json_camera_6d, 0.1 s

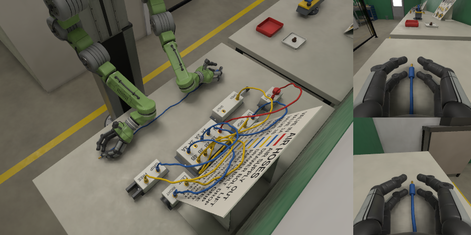R -304 143 1009, -70 71 -5, -66 -62 43, 20, tips 19 -18 147, 18 18 147, -18 18 146, -18 -17 146. L 211 -254 1269, 67 -37 64, 71 58 -40, 20, tips 19 18 147, 18 -18 147, -18 -18 146, -18 18 146. Base. Camera 939, -1 -56 -83
{"right": {"position": [-0.304, 0.143, 1.009], "rotation": [-0.274, -0.338, -0.900, -0.656, -0.619, 0.432], "gripper": 0.020, "thumb": [0.019, -0.018, 0.147], "index": [0.018, 0.018, 0.147], "middle": [-0.018, 0.018, 0.146], "ring": [-0.018, -0.017, 0.146]}, "left": {"position": [0.211, -0.254, 1.269], "rotation": [0.224, -0.727, -0.649, 0.709, 0.579, -0.404], "gripper": 0.020, "thumb": [0.019, 0.018, 0.147], "index": [0.018, -0.018, 0.147], "middle": [-0.018, -0.018, 0.146], "ring": [-0.018, 0.018, 0.146]}, "base": [0.000, 0.000, 0.000]}

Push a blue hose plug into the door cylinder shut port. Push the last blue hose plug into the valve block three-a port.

{"right": {"position": [-0.304, 0.144, 1.010], "rotation": [-0.276, -0.336, -0.901, -0.656, -0.619, 0.432], "gripper": 0.019, "thumb": [0.019, -0.016, 0.147], "index": [0.018, 0.016, 0.147], "middle": [-0.018, 0.017, 0.146], "ring": [-0.018, -0.017, 0.147]}, "left": {"position": [0.211, -0.253, 1.271], "rotation": [0.226, -0.727, -0.648, 0.708, 0.580, -0.403], "gripper": 0.020, "thumb": [0.019, 0.017, 0.147], "index": [0.018, -0.017, 0.147], "middle": [-0.018, -0.017, 0.146], "ring": [-0.018, 0.017, 0.146]}, "base": [0.000, 0.000, 0.000]}
